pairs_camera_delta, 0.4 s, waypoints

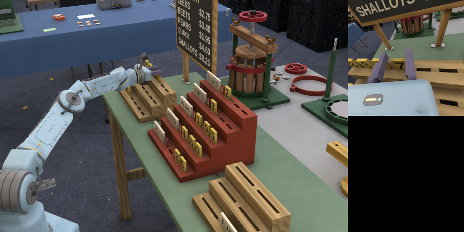R -63 -193 1871, 85 -22 48, 52 40 -75, 40. Base. Camera 893, -3 -88 -48

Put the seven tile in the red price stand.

position x=+0 y=+18 z=+13 grip=-1 | base forward=+0 left=+0 turn_left=+0.0
